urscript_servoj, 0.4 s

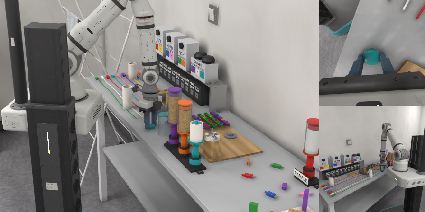R joints 80 37 137 1 6 36, 122 -338 15, 0 0 -100, 90 -44 0, 38. Torso joints 518. Base. Camera -1940 -694 919, 92 14 -36, 15 -99 0
servoj([1.3908, 0.6495, 2.3991, 0.0137, 0.0964, 0.6225])
rq_move(166)
set_torso([0.518])
set_base([0.000, 0.000, 0.0000])

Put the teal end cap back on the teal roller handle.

servoj([1.3879, 0.5303, 2.4152, 0.0062, 0.1993, 0.6328])
rq_move(193)
set_base([0.000, 0.000, 0.0002])
